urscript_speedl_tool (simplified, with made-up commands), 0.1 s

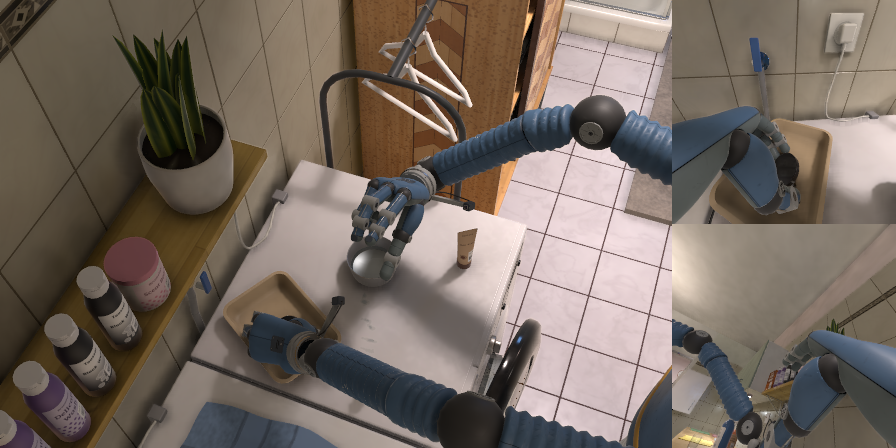R -6 1393 905, -45 20 -87, -23 -97 -10, 152, tips 27 -14 197, 42 164 200, 11 164 200, -18 65 107. L -222 1691 888, 11 87 48, 98 0 -22, 73, tips 27 -24 198, 42 -124 200, 11 -122 199, -19 -67 93. Camera 1728, -5 82 57, 100 7 0

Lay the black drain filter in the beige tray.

right: speedl(in_tool([0.000, 0.000, 0.000, 0.00, 0.00, 0.00]), a=5)
right: rq_move(2)
right: set_thumb([0.000, 0.000, 0.000])
right: set_index([0.000, 0.000, 0.000])
right: set_middle([0.000, 0.000, 0.000])
right: set_ring([0.000, 0.000, 0.000])
left: speedl(in_tool([0.000, 0.000, 0.000, 0.00, 0.00, 0.00]), a=5)
left: rq_move(119)
left: set_thumb([0.000, 0.000, 0.000])
left: set_index([0.000, 0.000, 0.000])
left: set_middle([0.001, -0.012, 0.000])
left: set_ring([0.005, 0.006, 0.029])
